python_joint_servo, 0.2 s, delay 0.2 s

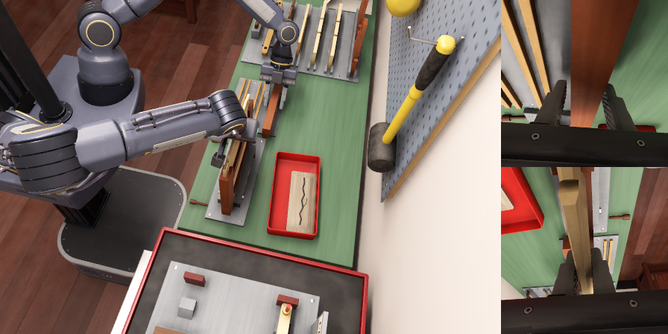R joints 11 46 43 88 -29 56 128, 505 -7 200, 0 44 -90, -100 -1 0, 14. L joints 31 55 19 73 -7 57 75, 555 268 35, 1 -50 -87, 100 1 0, 40. Torso joints 530. Base. Camera 650 -566 972, -10 52 -85, 97 23 3
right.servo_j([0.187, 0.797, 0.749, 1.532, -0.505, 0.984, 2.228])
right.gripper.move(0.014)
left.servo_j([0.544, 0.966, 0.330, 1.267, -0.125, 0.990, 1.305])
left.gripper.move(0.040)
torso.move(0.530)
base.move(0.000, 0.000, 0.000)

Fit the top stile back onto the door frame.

right.servo_j([0.192, 0.836, 0.709, 1.563, -0.527, 0.912, 2.217])
right.gripper.move(0.000)
left.servo_j([0.544, 0.966, 0.331, 1.268, -0.125, 0.990, 1.305])
